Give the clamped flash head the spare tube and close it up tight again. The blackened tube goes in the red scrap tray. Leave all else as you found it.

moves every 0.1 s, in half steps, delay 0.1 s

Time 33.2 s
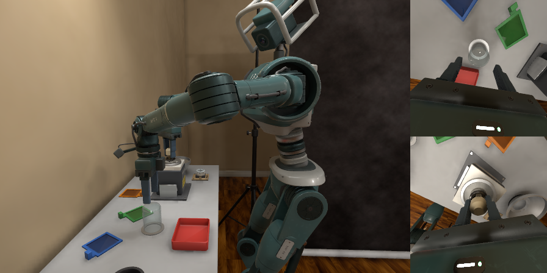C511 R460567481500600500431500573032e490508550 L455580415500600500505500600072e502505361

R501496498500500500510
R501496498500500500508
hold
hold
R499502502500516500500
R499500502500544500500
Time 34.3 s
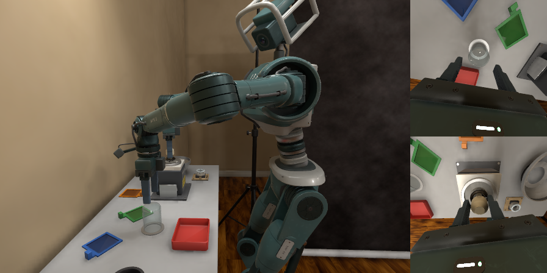C511 R460567481500600500495500600040e490508550 L455580415500600500505500600072e502505361

R500500500500620500500
R501500498500620500500
R500500500500620500500
R500500500501620503500
R500500500501620503500
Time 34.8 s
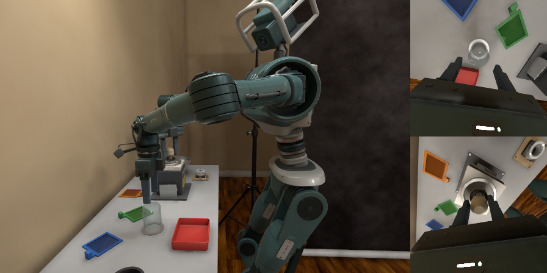C511 R460567481500600500587500550040e490510550 L455580415500600500505500600072e502505361

R500500500499618502500
R500500500500618500500
R502500501500620500500
R502500501502620501500
R500500500501620503500
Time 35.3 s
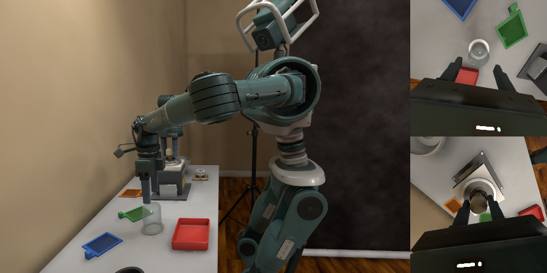C511 R460567481500600500584500446040e490512550 L455580415500600500505500600072e502505361

R498500499499620502500
R500500500500620500500
R502502501502620501500
R500502500502618501500
R500500500499618502500
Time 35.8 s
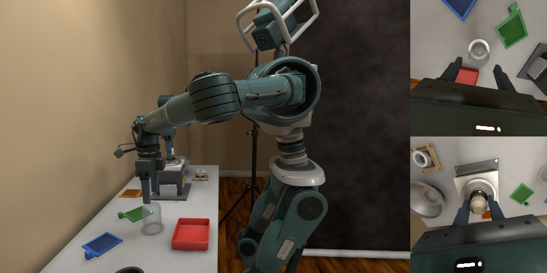C511 R460567481500600500490500400040e490514550 L455580415500600500505500600072e502505361

R500500500501620503500
R500500500502620501500
R501500498500610500500
R500500500500590500500
R500500500500560500500
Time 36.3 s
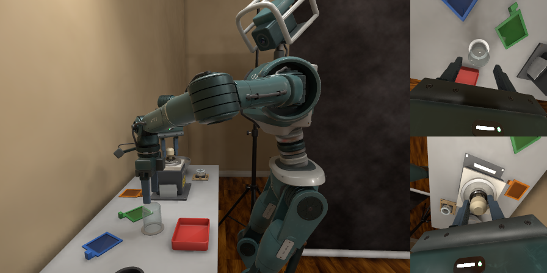C511 R460567481500600500408500460040e491517550 L455580415500600500505500600072e502505361

R500500500500528500500
R500500500500508500487
hold
hold
hold
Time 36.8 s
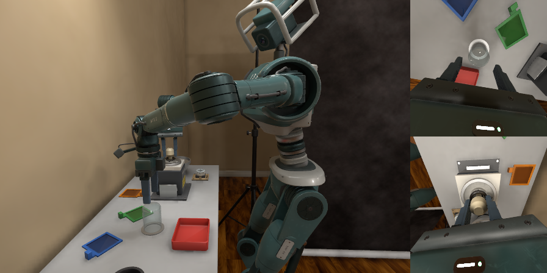C511 R460567481500600500401500487032e491518550 L455580415500600500505500600072e502505361

R500500500500484500500
R500500500500456500492
R500500500500426500500
R500500500500400500500
R500500500500386500500
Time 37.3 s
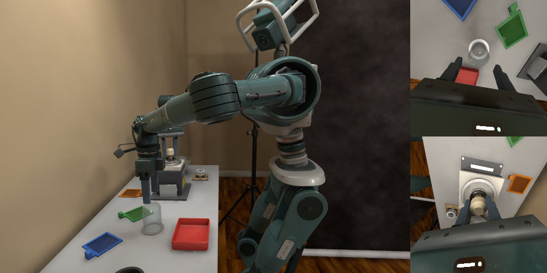C511 R460567481500600500409500459032e491517550 L455580415500600500505500600072e502505361

R500500500499382497500
R500500500499380497500
R498500499499380497500
R498500499500380500500
R498500499500380500500
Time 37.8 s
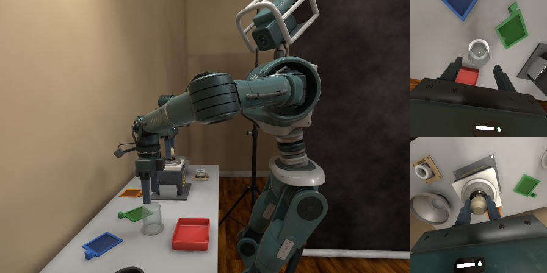C511 R460567481500600500493500400032e490514550 L455580415500600500505500600072e502505361

R499498497499380497500
R499498497499380497500
R499498497499380497500
R499498497498382499500
R499498497499382497500
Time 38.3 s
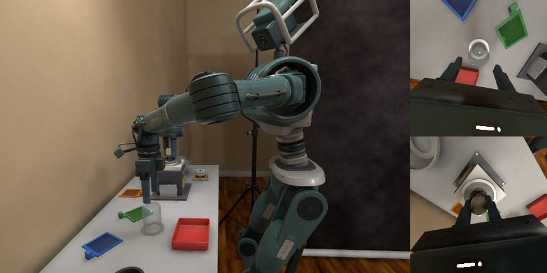C511 R460567481500600501585501448032e490511550 L455580415500600500505500600072e502505361

R499498496499380497500
R499498496499380497500
R501498496499380496500
R501498496499380496500
R501498496499380496500
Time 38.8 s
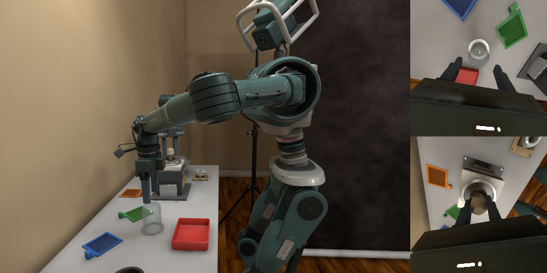C511 R460567481499600500586501551032e490509551 L455580415500600500505500600072e502505361

R501498496499380496500
R501498498501380496500
R501498498501380498500
R501498498501380498500
R501498498501390498500
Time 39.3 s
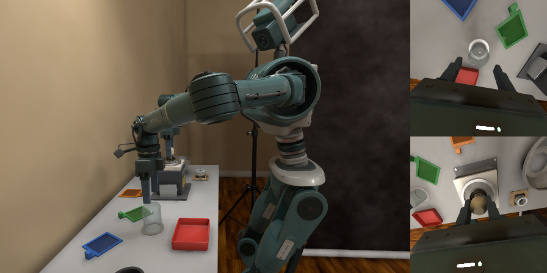C511 R460566481500600499493501600032e490508551 L455580415500600500505500600072e502505360

R501498498501410498500
R501498498500438500500
R501498498500472500500
hold
R501500498500500500500
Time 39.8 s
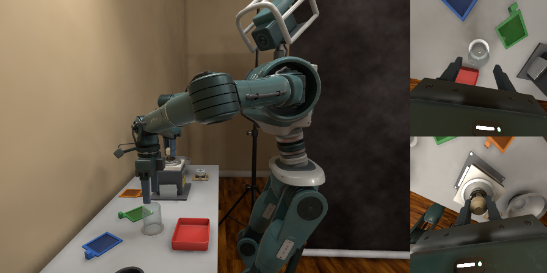C511 R460566481500600500432500573032e490507550 L455580415500600500505500600072e502505361

hold
R500500500500500500510
R500500500500500500508
R500500500
hold
R500500500500516500500
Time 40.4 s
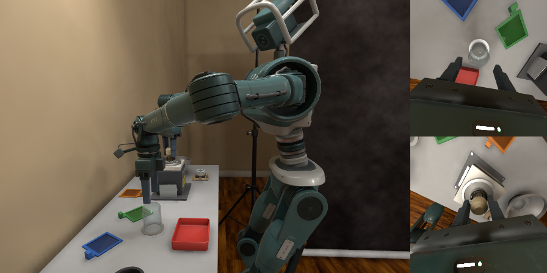C511 R460566481500600500431500572040e490507550 L455580415500600500505500600072e502505360

R500500500500544500500
R500500500502574501500
R500500500502600501500
R500500500500614500500
R500500500500620500500
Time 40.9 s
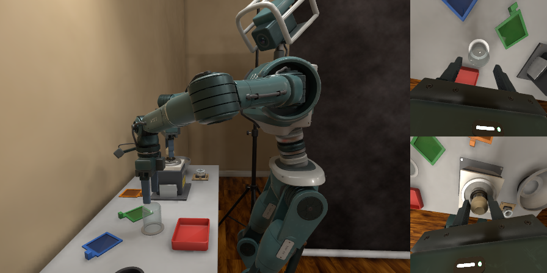C511 R460566481500600500474500597040e490508550 L455580415500600500505500600072e502505361

R499500502501620503500
R500500500501620503500
R502500501499620502500
R502500501500620500500
R500500500500618500500
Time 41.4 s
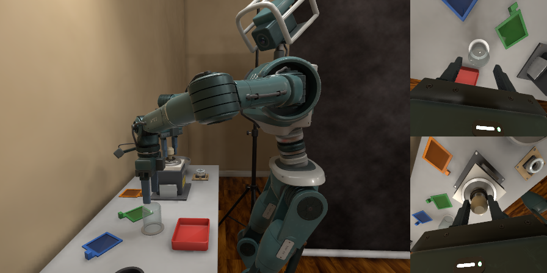C511 R460566481500600500574500567040e490509550 L455580415500600500505500600072e502505361

R498500499499618502500
R500500500501620503500
R500500500502620501500
R500500500500620500500
R500500500499620502500
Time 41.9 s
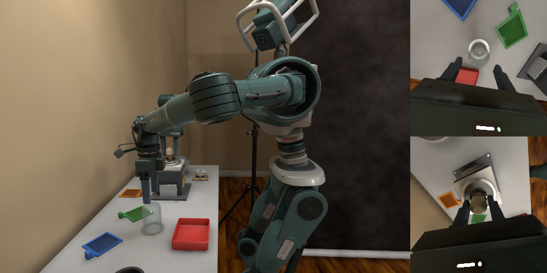C511 R460566481500600500594500465040e490511550 L455580415500600500505500600072e502505361

R500500500499620502500
R500500500502620501500
R500502500502620501500
R500502500502618501500
R502500501499618502500
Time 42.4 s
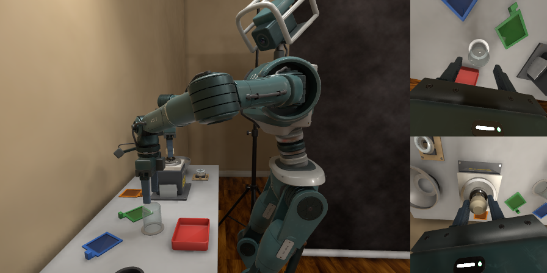C511 R460566481500600500512500401040e490513550 L455580415500600500505500600072e502505361

R500498500499620502500
R500500500502620501500
R500500500502620501500
R500500500500610500500
R500500500500590500500
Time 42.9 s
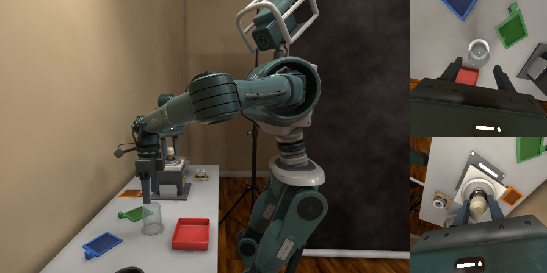C511 R460566481500600500417500444040e491516550 L455580415500600500505500600072e502505361

R500500500502560501500
R500500500502528501500
R500500500500508500487
hold
hold
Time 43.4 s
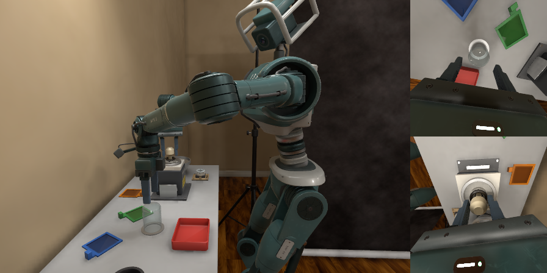C511 R460566481500600500401500487037e491517549 L455580415500600500505500600072e502505361

hold
R500502500500484500500
R500500500500456500492
R500500500498426499500
R500500500498400499500
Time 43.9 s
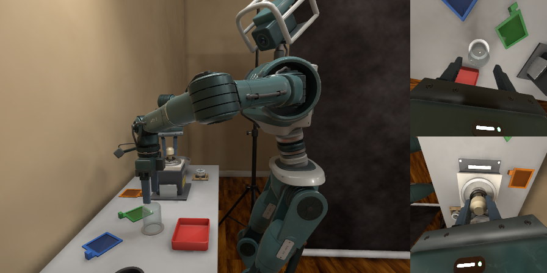C511 R460566481500600500404500473032e491517550 L455580415500600500505500600072e502505361

R500500500498386499500
R500500500499380497500
R500500500499380497500
R500500500499380497500
R500500500501380498500
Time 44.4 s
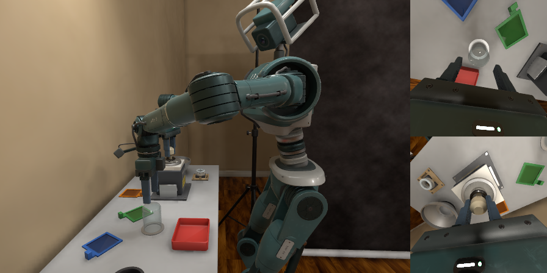C511 R460566481500600500471500404032e490514550 L455580415500600500505500600072e502505361

R500500500501382498500
R500500500499382497500
R500500500499380497500
R500500500499380497500
R501500498499380497500
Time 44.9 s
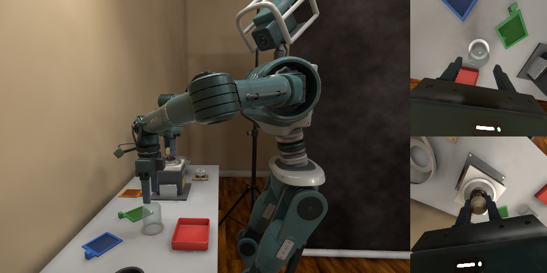C511 R460566481500600500572500430032e490511550 L455580415500600500505500600072e502505361

R501500498499380497500
R501500498499380497500
R501500498499380497500
R501500498499380496500
R501500498501380496500
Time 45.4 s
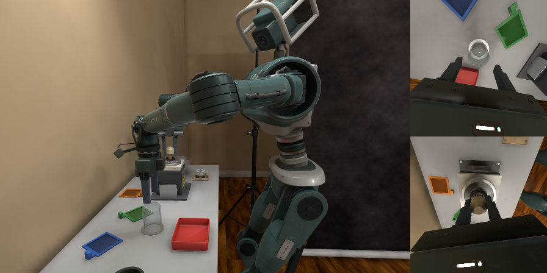C511 R460566481499600500595501532032e490509551 L455580415500600500505500600072e502505361

R500500500501380496500
R502500501501380496500
R502500501501382496500
R502500501503380499500
R502500501503380499500
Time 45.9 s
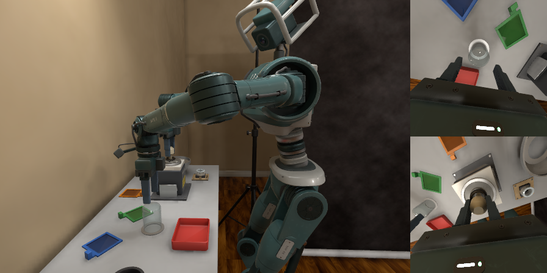C511 R460566481500600499515501599032e490508551 L455580415500600500505500600072e502505360

R502500501503390499500
R502498501503410499500
R502496501503438499500
R500494500501472498500
hold
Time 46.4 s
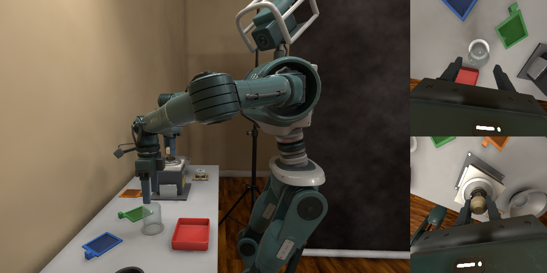C511 R460565481500600500434500575032e490507550 L455580415500600500505500600072e502505360

R500498500500500500500
hold
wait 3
R499500502
hold
hold
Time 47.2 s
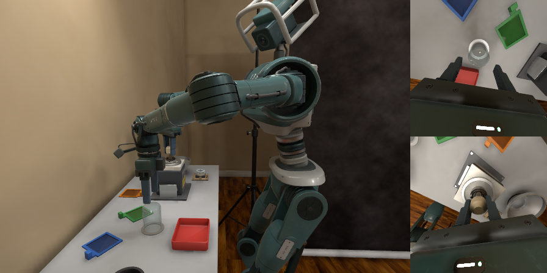C511 R460565481500600500431500573032e490506550 L455580415500600500505500600072e502505361

hold
R500484500
R499464502 L501498504500500500497
R497440508500502500500 L503488527e484490516
R495430521500508500500 L504474554500500500495
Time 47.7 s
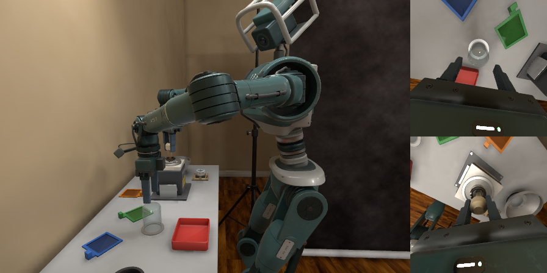C511 R460560482500600500431500573032e490505551 L455580416500600500505500600069e502505361

R485456554500522500500 L506462579
R477490583500536500500 L508456592500500500496
R474512599500542500500 L506452598
R474516599500542500500 L507454600500500500496
R474518599500540500500 L509460601e455480573
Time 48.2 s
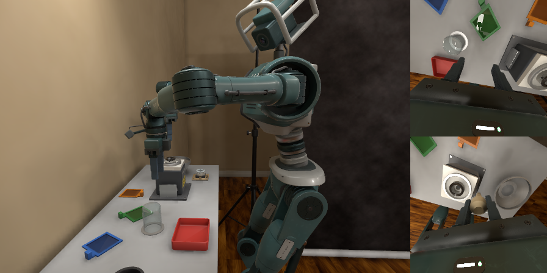C511 R455553500500600500453500588032e494501562 L457569438500600500505500600058e492502371

R474518599502540501500 L508464603500500500496e457480580
R475518600502542501500 L508472605e462482584
R474518599500542500500 L507482606503500499497
R474518599500540500500 L507492606
R474516599502540501500 L506498602
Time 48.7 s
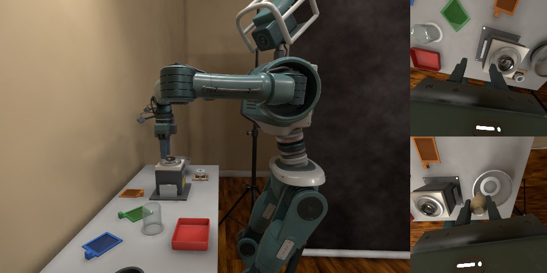C511 R448558526500600500490500599032e502503577 L459561465500600500505500600051e481498393

R476518598502540501500 L507504583
R475516595500540500500 L504506561
R478514581500534500500 L501504532
R482512564502528501500 L500502511500500500497
R490506535502516501500
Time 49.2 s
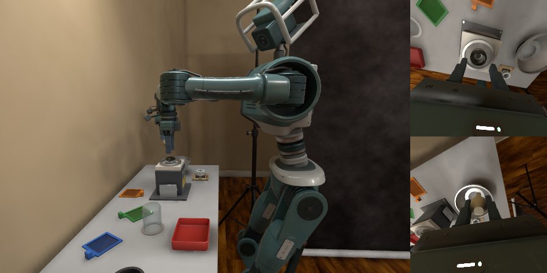C511 R441562550500600500524500597032e508505584 L460562482501600500505500600051e478499410

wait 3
R500500500
hold
hold
L501520498e500502500
L499538497
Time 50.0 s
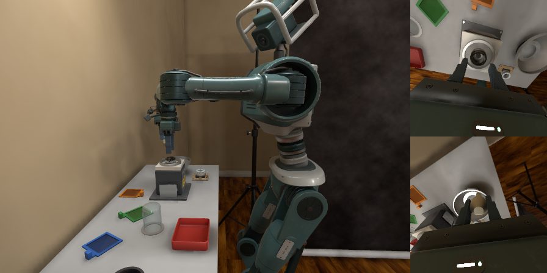C511 R440563553500600500528500596032e508505584 L460563482501600500505500600048e478499411

L498540499
L500530500
L500524500
L500520500
L499512502
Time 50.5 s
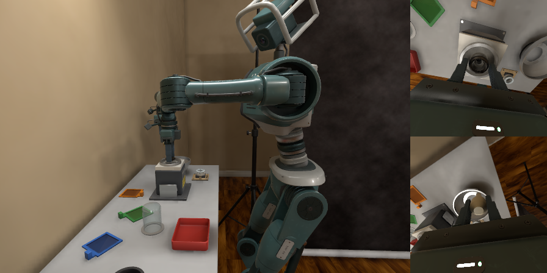C511 R440563553500600500528500596032e508505584 L460571481501600500505500600048e478503411

hold
hold
L501500498499500502488
hold
hold
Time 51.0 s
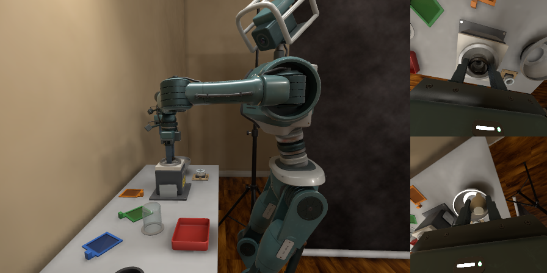C511 R440563553500600500528500596032e508505584 L460573482500600499505501600044e478504411

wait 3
L500492500500500500490
L500484500
L500476500
L503476499
L503464499
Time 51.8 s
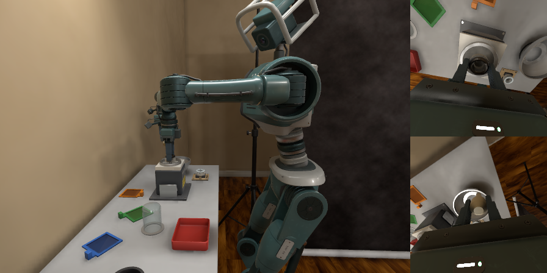C511 R440563553500600500528500596032e508505584 L460569481500600499505501600043e478503411

L504450489
L514456454e507470450
L524472415e515476414
L531488394e525490392
L532500391e533496395
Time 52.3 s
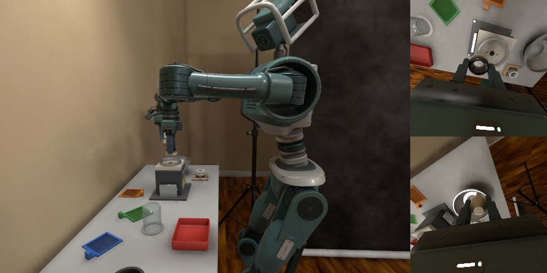C511 R440563553500600500528500596032e508505584 L464560469499600500505500600043e479497401

L534512391
L534520391
L532528392
L531534394
L533538395
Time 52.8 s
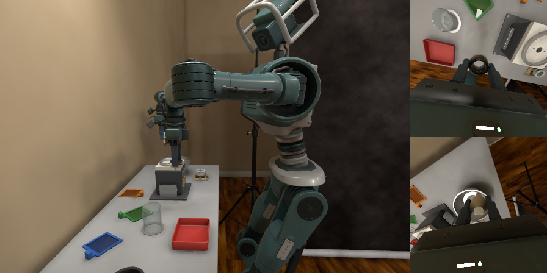C511 R440563553500600500528500596032e508505584 L473564441500600500505500600043e491498373

L533538395e581510416
L532538397
L532538397
L531546401
L528554410
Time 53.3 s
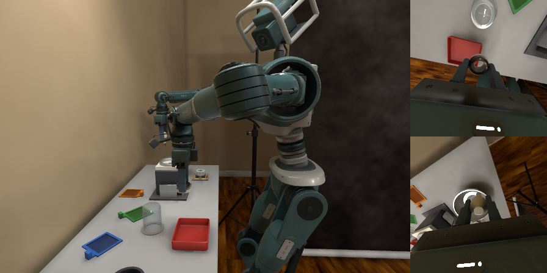C511 R440563553500600500528500596032e508505584 L482575414500600500505500600043e513502351

L520556437
L512550466498502499500
L505530487
hold
hold
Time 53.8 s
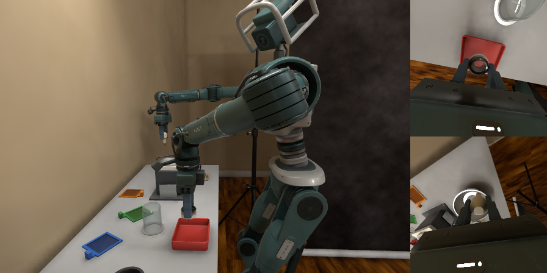C511 R440563553500600500528500596032e508505584 L485586402500600500506500600043e525505345

hold
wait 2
L502522507
L505546510
R500500500 L506558508
L502556505e477510511
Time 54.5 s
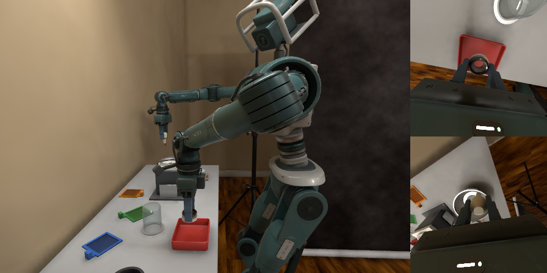C511 R440563553500600500528500596032e508505584 L486591403500600499506501600043e523507346

L503542503502500501500
L499524502
L500516500
L500514500
L500510500
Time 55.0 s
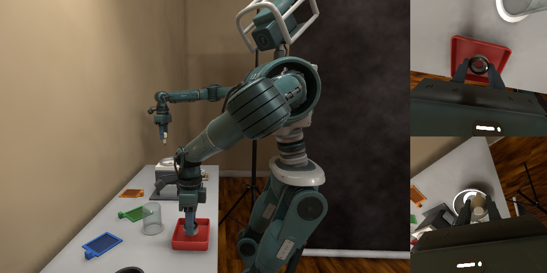C511 R440563553500600500528500596032e508505584 L486600404500600500506500600043e519509348

hold
hold
L500500500
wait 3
L500500500500500500514
hold
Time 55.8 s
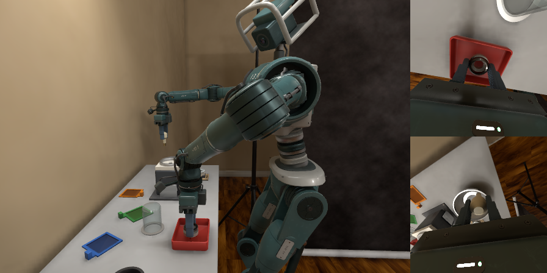C511 R440563553500600500528500596032e508505584 L486601404500600500506500600043e519510348

hold
hold
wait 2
L500490500
L500462500
L499436508
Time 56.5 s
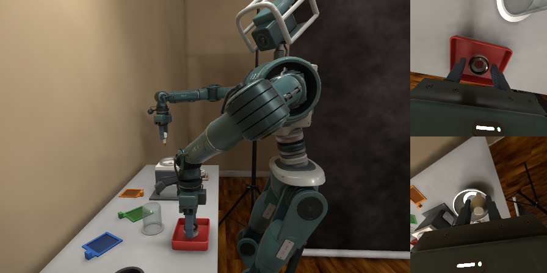C511 R440563553500600500528500596032e508505584 L486601404500600500506500600057e519509348

L501424532
L502434560
L502462590
L503486607e405504564
L504496614e400508579
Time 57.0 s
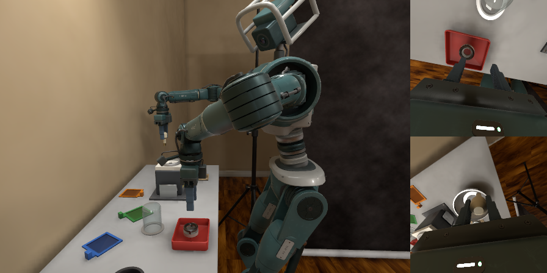C511 R440563553500600500528500596032e508505584 L487585416500600500506500600057e514507351

L504498616e408514586
L506498615e417514590
L506496615502500501500e427516599
L506498615e436516603
L504498616e445514608
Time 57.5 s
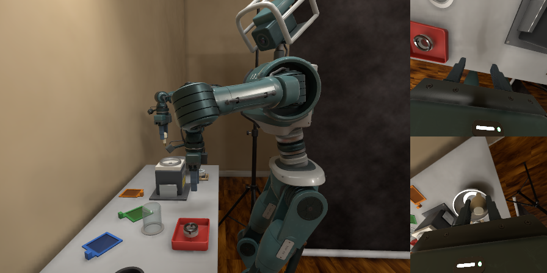C511 R440563553500600500528499596032e508505584 L488584446500600499506501600057e490510375

L504498614e456514607
L506498615e466514609
L507500613e476514610
L507500613502500501500e485510609
L504498614
